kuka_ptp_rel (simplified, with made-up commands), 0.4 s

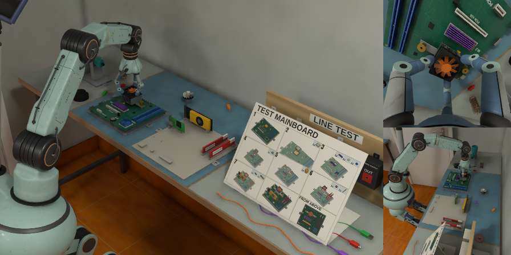R joints -22 28 71 -3 71 -69, 523 212 75, -4 1 -100, -3 100 2, 59, tips 0 -36 146, 33 20 147, -33 19 146. Torso joints 110. Base. Camera -658 -1385 1148, 58 61 -54, 72 -69 0

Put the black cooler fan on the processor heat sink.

PTP_REL {A1 0.02, A2 0.16, A3 0.33, A4 0.00, A5 -0.49, A6 0.00}
GRIP(43.6)
